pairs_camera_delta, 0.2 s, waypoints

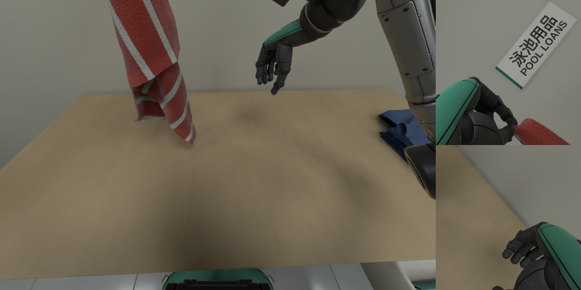R 127 -154 365, -1 66 75, -34 -71 62, 40, tips 15 19 124, 21 74 125, 4 74 125, -12 75 122, -27 77 109. L -125 -365 84, -4 -15 99, -31 94 13, 0, tips 8 -44 122, 18 -52 124, 7 -45 63, -10 -43 56, -22 -42 51. Base. Head 0 35. Camera 1195, 0 -66 -75

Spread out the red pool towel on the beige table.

R: position x=+0 y=+0 z=+0 grip=+1 thumb thumb_x=+0 thumb_y=+0 thumb_z=+0 index index_x=+0 index_y=+0 index_z=+0 middle middle_x=+0 middle_y=+0 middle_z=+0 ring ring_x=+0 ring_y=+0 ring_z=+0 little little_x=+0 little_y=+0 little_z=+0 | L: position x=+0 y=+0 z=+0 rotation rx=+0.0 ry=+0.0 rz=-0.1 thumb thumb_x=+9 thumb_y=-14 thumb_z=-6 index index_x=+2 index_y=+16 index_z=-8 middle middle_x=+0 middle_y=+0 middle_z=+0 ring ring_x=+0 ring_y=+0 ring_z=+0 little little_x=+0 little_y=+0 little_z=+0 | base forward=+0 left=+0 turn_left=+0.0
